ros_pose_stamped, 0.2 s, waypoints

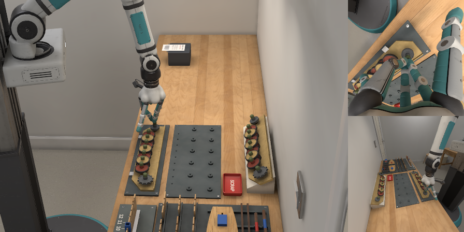R 475 11 74, 0 0 -100, 94 -35 0, 0, tips 0 -6 147, 107 -35 135, 6 3 150, -6 3 150, -106 -34 135. Base. Camera 293 -1779 1173, 13 84 -52, 99 -17 -4
pose: {position: {x: 0.4747, y: 0.0108, z: 0.0740}, orientation: {x: -0.821, y: -0.571, z: 0.001, w: 0.000}}
gripper: {position: 0.0000}
thumb: {thumb_x: 0.0000, thumb_y: -0.0059, thumb_z: 0.1469}
index: {index_x: 0.1069, index_y: -0.0348, index_z: 0.1346}
middle: {middle_x: 0.0060, middle_y: 0.0035, middle_z: 0.1502}
ring: {ring_x: -0.0063, ring_y: 0.0030, ring_z: 0.1501}
little: {little_x: -0.1064, little_y: -0.0345, little_z: 0.1351}
base: {forward: 0.0000, left: 0.0000, turn_left: 0.000}

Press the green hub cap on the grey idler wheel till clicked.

pose: {position: {x: 0.4783, y: 0.0158, z: 0.0691}, orientation: {x: -0.821, y: -0.571, z: -0.001, w: 0.001}}
thumb: {thumb_x: 0.0000, thumb_y: -0.0004, thumb_z: 0.1439}
index: {index_x: 0.1052, index_y: -0.0340, index_z: 0.1363}
middle: {middle_x: -0.0010, middle_y: -0.0016, middle_z: 0.1462}
ring: {ring_x: 0.0012, ring_y: -0.0015, ring_z: 0.1461}
little: {little_x: -0.1048, little_y: -0.0345, little_z: 0.1361}
